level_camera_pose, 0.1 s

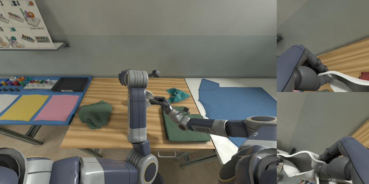R 87 518 380, -98 -16 12, 12 0 99, 0, tips 18 43 126, 23 56 127, 8 51 127, -13 47 122, -28 49 110. L -49 402 416, -8 97 25, 35 26 -90, 0, tips 15 -41 125, 22 -51 126, 3 -49 126, -13 -47 122, -28 -49 109. Base. Head 0 49. Camera 847, 0 75 66, 100 0 0
R522629345402484512512500599000t500500500i500500500m500500500r500500500l500500500 L488601354492597525535526410000t500500500i500500500m500500500r500500500l500500500 B500500500 E500500

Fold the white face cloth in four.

R522629345401491508508497600000t502540480i496476489m497488494l500501500 L487601353493597525529526408000t505463480i497522490m502511494l500499500
